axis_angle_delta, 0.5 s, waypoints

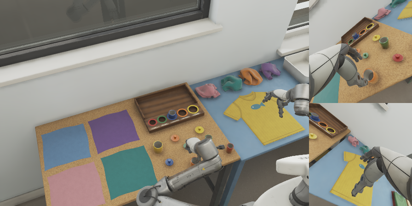R 549 -330 207, 0 0 -100, 100 0 0, 104, tips 9 -10 133, 25 112 135, 7 113 135, -11 113 131. L 516 142 95, 0 0 -100, -100 1 0, 70, tips 12 -8 134, 26 -94 136, 7 -94 135, -11 -43 71. Base. Camera -161 619 1338, 64 -25 -73, -38 -93 -2

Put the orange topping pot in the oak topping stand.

right position: 0.0 0.0 0.0; rotation: -0.49 -0.87 0.05 0.1
left position: -0.3 -0.1 -1.1; gripper: 6.5; thumb: 0.0 -0.3 0.0; index: 0.0 0.3 0.0; middle: 0.0 0.3 0.0; ring: 0.0 0.0 0.0
base: 0.0 0.0 0.0
